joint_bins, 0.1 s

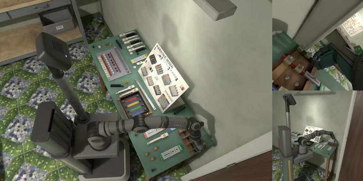R joints -3 67 -5 37 -33 65 81, 675 -83 42, 0 0 -100, 37 -93 0, 8, tips 13 28 105, 20 49 106, 5 49 106. Torso joints 503. Base. Camera 260 -355 1247, 4 51 -86, 100 -5 1

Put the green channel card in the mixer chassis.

128 128 128 128 128 128 128 0 128 130 128 128 129 128 128 127 127 128 128 128 128
